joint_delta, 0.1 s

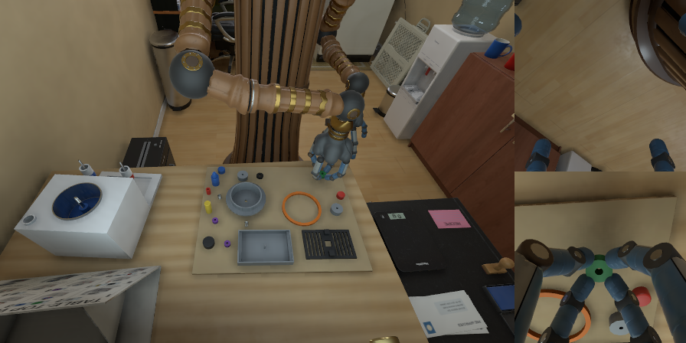R joints 7 64 -103 98 62 -82 53, 478 160 836, 0 0 -100, 74 68 0, 24, tips 0 -23 178, 21 0 178, 0 21 178, -23 0 178. L joints 0 -46 9 138 0 -92 96, 201 324 751, 0 10 -99, 20 -97 -10, 195, tips 0 110 179, 110 0 179, 0 -110 179, -110 0 179. Torso joints 422. Base. Camera 1036 -111 1492, -65 4 -76, 1 100 4

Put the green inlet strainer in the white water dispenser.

R564521490552514490484485t500511494i484499491m501484492r516500491 L500500500501500499500500 T499 B500500500
